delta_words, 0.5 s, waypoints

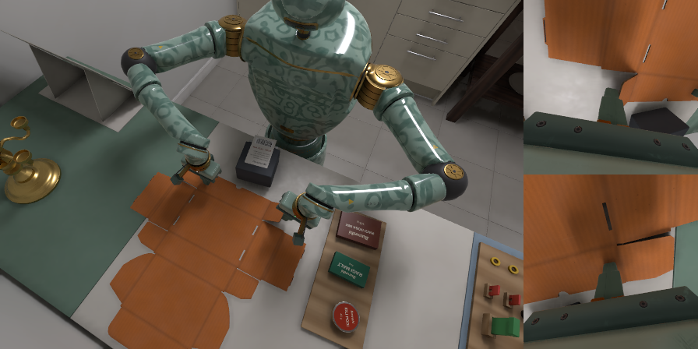R -174 788 400, 0 100 1, -88 -1 47, 0. L 81 757 266, -27 95 15, -84 -31 44, 0. Base. Camera 803, 1 88 47, 100 -1 0

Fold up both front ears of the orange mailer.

R right 1 down 4 near 1 tipaway 0 open 2 L left 61 up 5 away 32 tipnear 2 tipright 4 open 1 B500500500
